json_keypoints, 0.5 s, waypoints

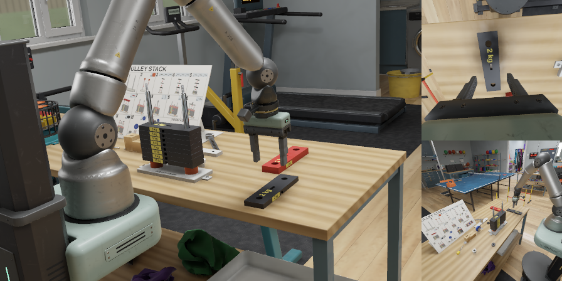R 472 -151 875, 6 0 -100, -4 100 0, 68. Base. Camera -554 -801 1294, 74 61 -28, 61 -79 -9
{"arm": {"points": [464.7, -151.2, 994.9, 474.2, -194.8, 875.1, 470.3, -106.9, 875.1]}, "base": [0.0, 0.0, 0.000]}

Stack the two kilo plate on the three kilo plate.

{"arm": {"points": [463.5, -153.5, 915.3, 474.7, -197.1, 795.7, 469.9, -109.3, 795.5]}}
